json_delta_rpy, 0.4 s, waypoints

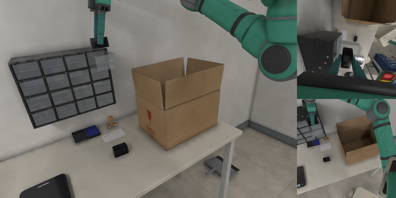R 229 659 532, -16 17 -97, -72 -70 0, 39. Camera -505 265 603, 88 23 -41, 22 -97 -7

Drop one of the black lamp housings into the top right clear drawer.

{"arm": {"position": {"x": 10.8, "y": 10.8, "z": -19.3}, "rotation": {"roll": -0.1, "pitch": 0.0, "yaw": 0.9}, "grip": 0.23}}
